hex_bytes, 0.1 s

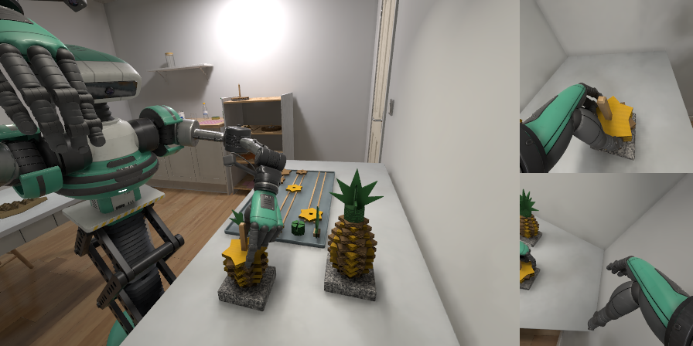R -224 39 274, 0 100 0, 83 0 -56, 96, tips 15 -12 123, 21 106 124, 4 106 125, -13 107 122, -28 104 102. L -56 352 453, -40 91 -9, -20 1 98, 52, tips 16 0 125, 15 -91 125, 6 -45 63, -11 -42 56, -22 -41 51. Base. Camera 468, -2 35 94, 100 7 0

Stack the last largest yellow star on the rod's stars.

8008008008008008000008008008008008008008008008008008008008008008008008008008008008006D87F4808801800800800800800800800800800800800800800800800
